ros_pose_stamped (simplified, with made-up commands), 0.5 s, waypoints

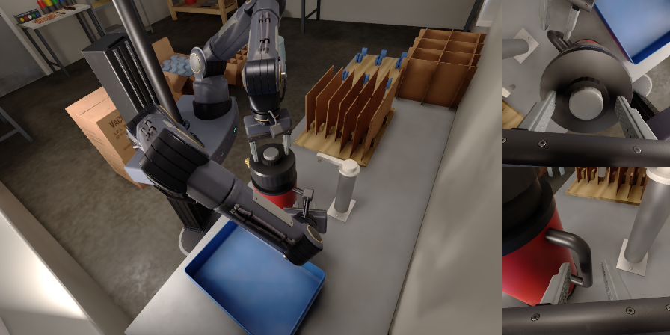R 495 -226 890, -7 82 -57, 100 9 0, 40. L 393 -176 1048, 0 1 -100, -91 -42 0, 76. Base. Camera 548 -658 1536, -29 62 -72, 95 28 -14
right_pose: {position: {x: 0.4952, y: -0.2260, z: 0.8899}, orientation: {x: -0.597, y: -0.655, z: -0.313, w: 0.341}}
right_gripper: {position: 0.0396}
left_pose: {position: {x: 0.3925, y: -0.1764, z: 1.0485}, orientation: {x: -0.842, y: 0.539, z: 0.001, w: 0.002}}
left_gripper: {position: 0.0760}
base: {forward: 0.0000, left: 0.0000, turn_left: 0.000}

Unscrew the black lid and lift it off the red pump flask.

right_pose: {position: {x: 0.4944, y: -0.2125, z: 0.8800}, orientation: {x: -0.597, y: -0.655, z: -0.312, w: 0.342}}
left_pose: {position: {x: 0.3924, y: -0.1760, z: 1.0426}, orientation: {x: -0.842, y: 0.539, z: 0.001, w: 0.001}}
left_gripper: {position: 0.0360}
